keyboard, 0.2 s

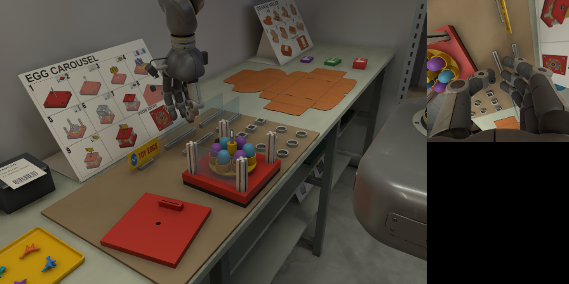R -87 379 863, -4 100 6, -54 -7 84, 11, tips 0 -18 176, 30 17 178, 0 16 178, -30 16 178. Base. Camera 1314, -2 48 88, 100 4 0

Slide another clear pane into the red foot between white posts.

> a11 f6 w26 q9 j1
